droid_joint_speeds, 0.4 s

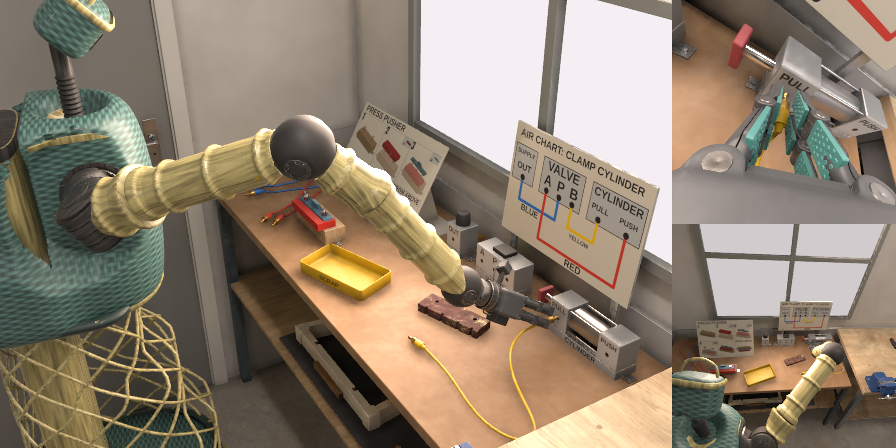R joints 122 33 4 87 150 -21 -23, 970 -497 73, 85 2 -53, 20 -94 28, 15. Torso joints 628. Camera 204 -1719 1109, 21 84 -49, 96 -27 -5

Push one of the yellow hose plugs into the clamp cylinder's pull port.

[-0.08, -0.01, 0.06, -0.08, -0.04, -0.08, 0.01, 1.00, 0.000]
